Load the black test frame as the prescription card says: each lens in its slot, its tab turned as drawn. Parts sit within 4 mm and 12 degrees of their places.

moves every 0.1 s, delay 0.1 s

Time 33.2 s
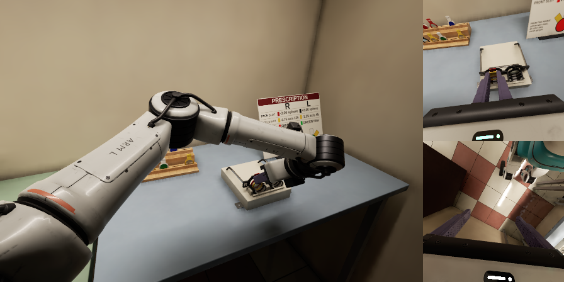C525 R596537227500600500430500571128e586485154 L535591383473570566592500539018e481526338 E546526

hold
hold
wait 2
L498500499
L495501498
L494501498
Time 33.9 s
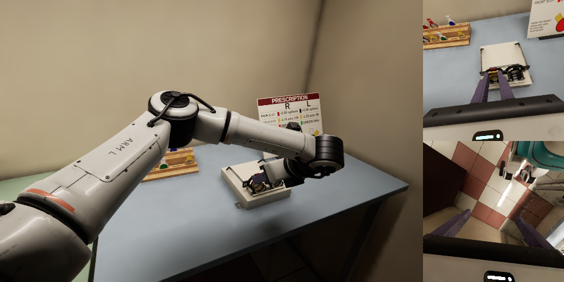C525 R596537227500600500430500571128e586485154 L535591382473570565592500539024e480526338 E546526

L495501498
L495500498
L495500498
L495501498
L495501498
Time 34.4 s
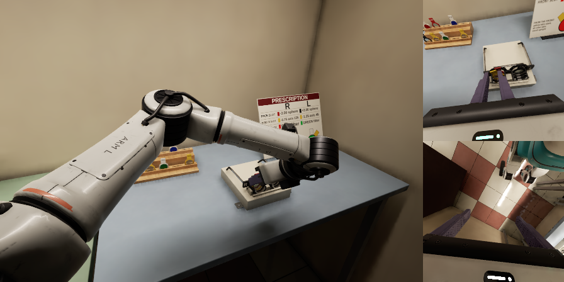C525 R596537227500600500430500571128e586485154 L532592381473570566592500538024e477526339 E546526

L494501498
L494501498
L495501498
L496500498
L498500499
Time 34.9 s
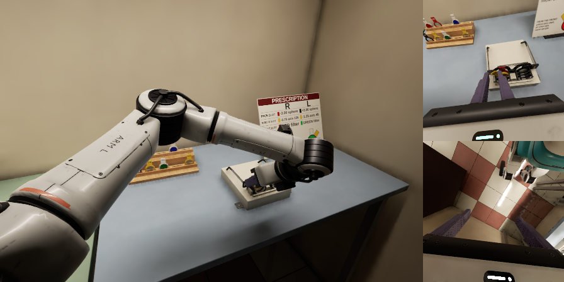C525 R596537227500600500430500571128e586485154 L529592380473570566592500538024e475526340 E546526

hold
hold
L500488500
L499476500
L494470502
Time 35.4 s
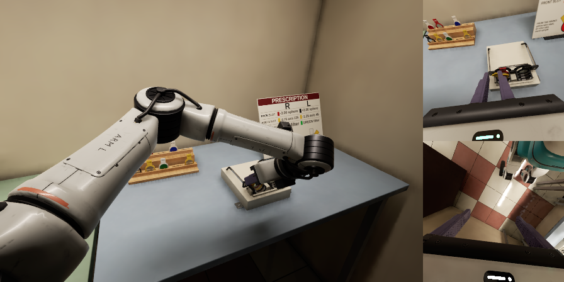C526 R596537227500600500430500571128e586485154 L528588380473570566592500539024e474525340 E546526

L486471505500500500508
L473482512500501500500e470489504
L461494518e459493505
L454499520e453501505
L452500520500501500500e451506503
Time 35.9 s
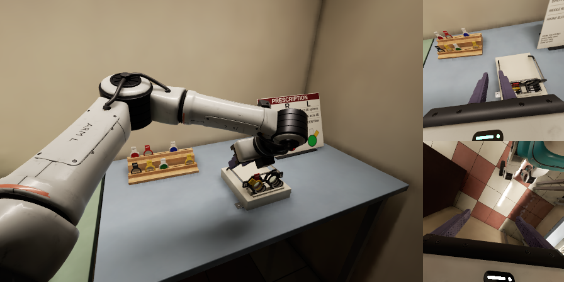C525 R596538227500600500430500571128e586485154 L514579386474570566593500537032e461519341 E546526

L452500520e450505499
L451500521500501501500
L451501521
L451501520
L452500520500501500500
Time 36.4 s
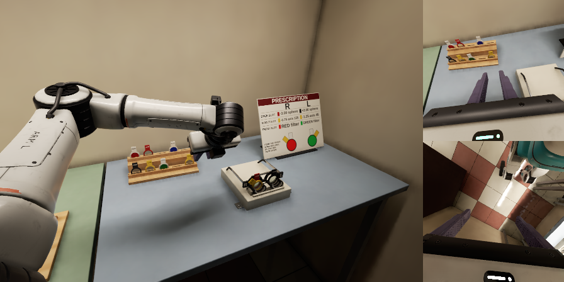C525 R596538227500600500430500571128e586485154 L487579397475571566593500536032e433523340 E546526

L452500521
L452500521500501500500
L452500521500501500500
L452500520
L452501520500501500500
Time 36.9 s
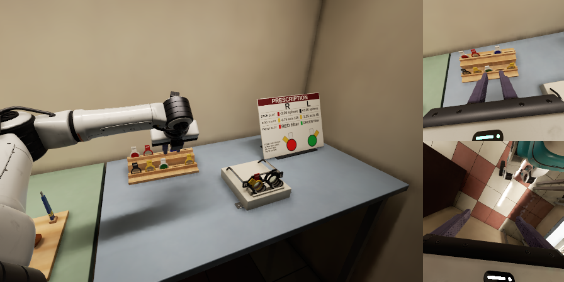C525 R596538227500600500430500571128e586485154 L460579409476571566594500534032e410533332 E546526

L454502520
L458505518501501501500
L471510512
L485514506
L495510502500500500500
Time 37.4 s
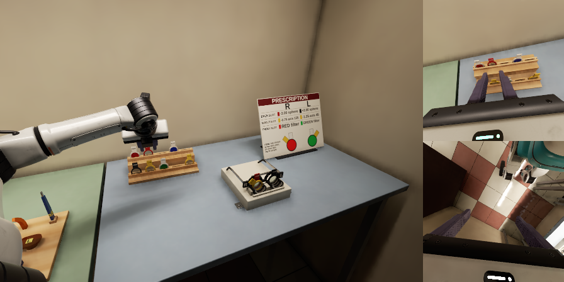C525 R596538227500600500430500571128e586485154 L439582417477571567595500532032e399541323 E546526

L499503501
hold
hold
L500511500
L500522500
L499526500
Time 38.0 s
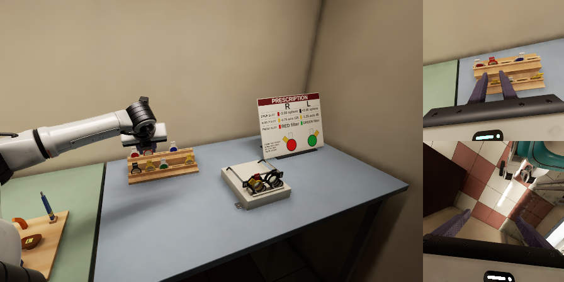C525 R596538227500600500430500571128e586485154 L438586418477571567595500532032e398542322 E546526

L499525500
L500522500
L500517499
L500509500
L500503500
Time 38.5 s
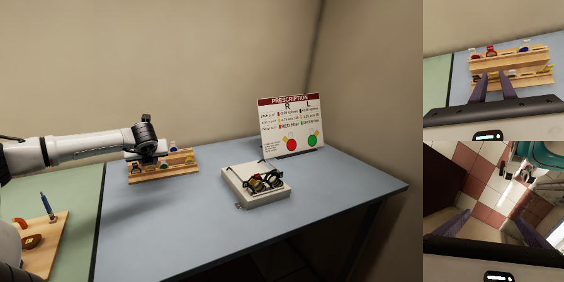C525 R596538227500600500430500571128e586485154 L438599418477571567595500532032e398542322 E546526

hold
L501500500500500500468
hold
hold
hold
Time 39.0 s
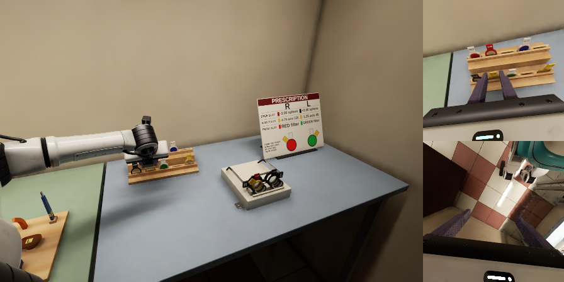C525 R596538227500600500430500571128e586485154 L438599418477571567595500532032e398542322 E546526

hold
hold
L500498500
L500488500
L500476500
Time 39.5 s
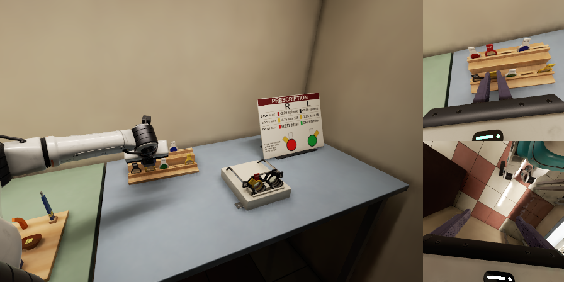C525 R596538227500600500430500571128e586485154 L438598418477571567595500532018e398542322 E546526

L500464500
L501456499
L508453497
L518457496500499500500
L531470493
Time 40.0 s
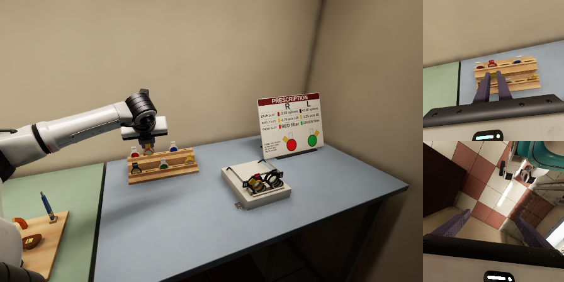C525 R596538227500600500430500571128e586485154 L441576417478571567595500532018e399541323 E546526

L542484489
L548493488500499501500e528480519
L549498488500498500500e531478519
L549498487
L549500487
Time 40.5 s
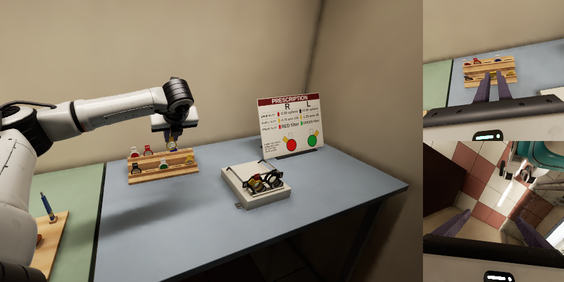C525 R596538227500600500430500571128e586485154 L465570411476570567594500534018e412531333 E546526

L550500487
L549500487500499500500
L549500487e543484510
L550499487
L549498487500499500500
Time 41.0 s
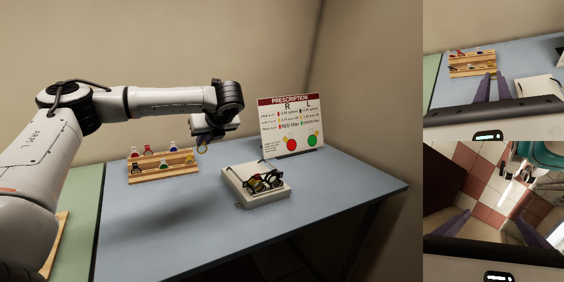C525 R596538227500600500430500571128e586485154 L493569404475570566593500536018e434523340 E546526

L549500487
L550500488500500499500
L549499488500500499500
L549499487
L550499487500500500500
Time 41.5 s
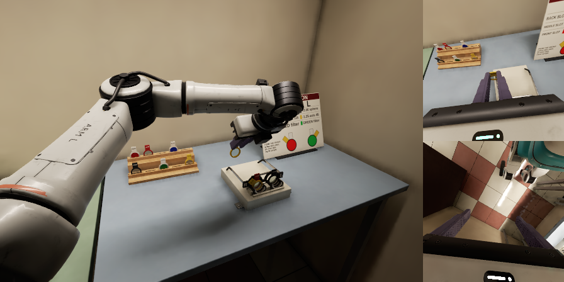C525 R596538227500600500430500571128e586485154 L520569397474571565593500537018e461519341 E546526

L550499487500499500500
L548500487
L543506489
L536515491501500499500
L523527495
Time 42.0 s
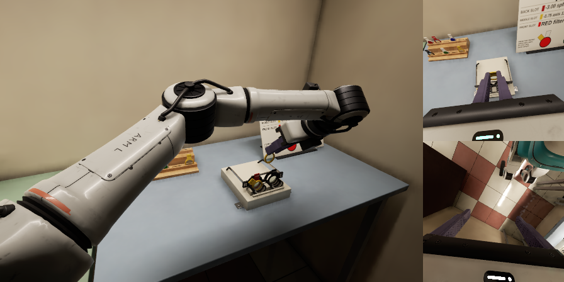C525 R596538227500600500430500571128e586485154 L546571390472571565592501539018e489521333 E546526

L510536498
L502532500
L500523500
L500512500
hold
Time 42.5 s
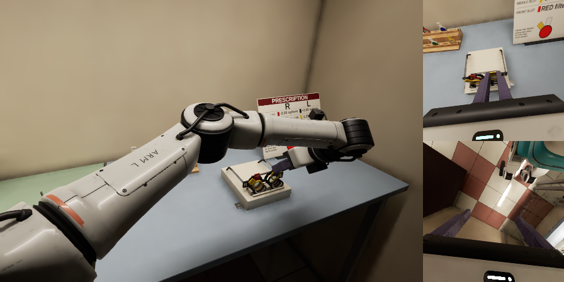C525 R596538227500600500430500571128e586485154 L551586389473571565592500539018e495529331 E546526

hold
hold
L500502500
L500504500
L500506500500501501500
L500506500
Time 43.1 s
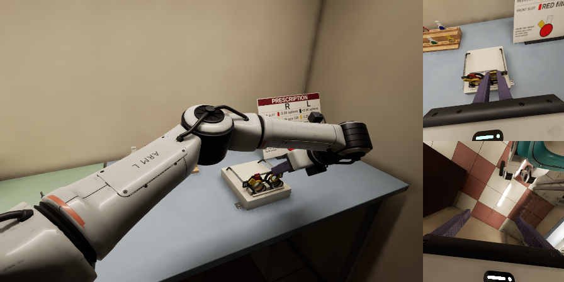C525 R596538227500600500430500571128e586485154 L551588389473571565592500539018e495530331 E546526

L500505500
L500505500
L500505500
L500505500
L500505500500500500510
